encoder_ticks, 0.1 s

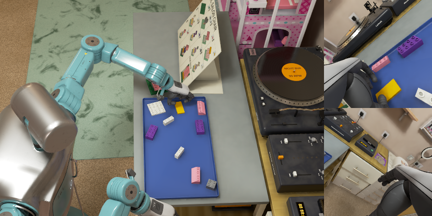R joints 119 37 -74 112 -106 99 -109, 533 -131 249, 0 0 -100, 100 0 0, 96, tips 15 -12 123, 21 106 124, 4 106 125. L joints -37 87 44 109 58 -57 50, 498 519 32, 0 0 -100, -92 -40 0, 21, tips 17 -22 107, 17 -72 107, 6 -44 74. Torso joints 180. Base. Camera 614 -685 1500, -10 62 -78, 98 18 2
3399,2466,1212,3321,842,3172,811,96,15,-12,123,21,106,124,4,106,125,1625,3033,2550,3287,2707,1398,2613,21,17,-22,107,17,-72,107,6,-44,74,180,0,0,2048

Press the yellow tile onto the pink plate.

3399,2466,1212,3321,842,3172,811,96,15,-12,123,21,106,124,4,106,125,1624,3033,2548,3287,2705,1401,2616,21,17,-21,106,17,-72,108,6,-44,75,180,0,0,2048
